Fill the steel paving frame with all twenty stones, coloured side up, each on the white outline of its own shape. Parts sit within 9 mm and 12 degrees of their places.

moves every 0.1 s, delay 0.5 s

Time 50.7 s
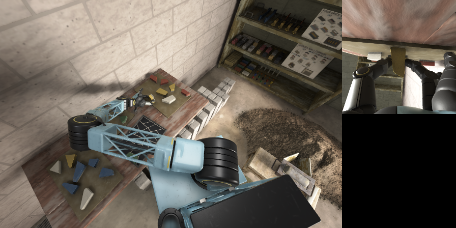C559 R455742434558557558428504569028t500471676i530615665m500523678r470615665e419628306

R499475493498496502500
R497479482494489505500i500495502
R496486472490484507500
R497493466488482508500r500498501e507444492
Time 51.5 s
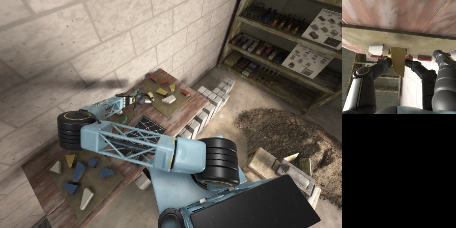C559 R455733432554560559424503565028t500472676i530596675m500523678r470599675e418613302

R495499468484480504500
R495500468484480502500
R495499470485481502500
R495499472486483501500
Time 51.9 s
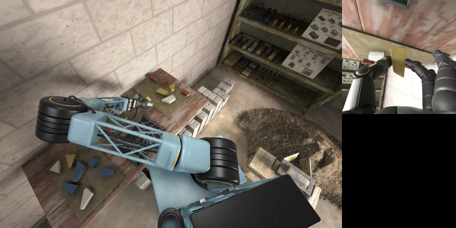C559 R453730416526577558407503537028t500472676i530595676m500523678r470597676e423589302

R495499475486485500500
R495500477487485499500
R495499477487485498500
R495499476487485497500
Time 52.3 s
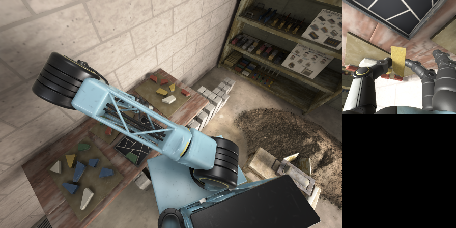C559 R450731401506589545400503506028t500472675i530595676m500523678r470597676e437567317

R495499477488485497500
R494500476487484496500e541497540
R492500468485480494500e537503538
R490500460482475491500e530509535
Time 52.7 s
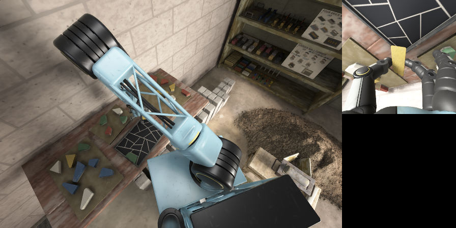C559 R448730389497596528402503481027t500472675i530595676m500523678r470597676e453555333

R489500457482473489500e517516529
R488500456483473487500e502522521
R488501456484473485500e487526511
R488503455486473483500e473530502
